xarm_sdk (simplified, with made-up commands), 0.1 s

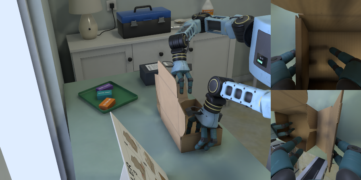R 393 -175 84, 15 52 -84, 3 -85 -52, 73, tips 19 -43 130, 19 45 129, -19 44 129, -19 -43 129. L 442 71 17, 34 -4 -94, -6 -100 2, 65, tips 19 41 125, 19 -40 124, -19 -40 125, -19 41 124. Base. Camera 841 806 661, -22 -86 -46, -96 27 -6
right.set_servo_cartesian([393.1, -175.1, 83.6, -148.4, -8.2, -3.0])
right.set_gripper_position(552)
right.move_thumb(18.6, -43.3, 129.5)
right.move_index(18.6, 45.5, 129.0)
right.move_middle(-18.6, 44.0, 129.3)
right.move_ring(-18.6, -43.2, 128.9)
left.set_servo_cartesian([442.4, 71.0, 17.0, 178.5, -19.8, -2.9])
left.set_gripper_position(493)
left.move_thumb(18.6, 40.7, 125.0)
left.move_index(18.6, -40.4, 124.4)
left.move_middle(-18.6, -40.3, 124.7)
left.move_ring(-18.6, 40.6, 124.4)
base.move(0.0, 0.0, 0.0)

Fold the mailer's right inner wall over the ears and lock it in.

right.set_servo_cartesian([396.1, -132.9, 112.8, -153.4, -11.5, -3.2])
right.set_gripper_position(531)
right.move_thumb(18.6, -43.4, 128.7)
right.move_index(18.6, 42.5, 129.0)
right.move_middle(-18.6, 43.2, 129.3)
right.move_ring(-18.6, -43.2, 129.0)
left.set_servo_cartesian([443.2, 70.4, 9.8, 179.9, -20.2, -3.1])
left.set_gripper_position(495)
left.move_thumb(18.6, 40.6, 125.0)
left.move_index(18.6, -40.7, 124.4)
left.move_middle(-18.6, -40.6, 124.7)
left.move_ring(-18.6, 53.8, 126.5)
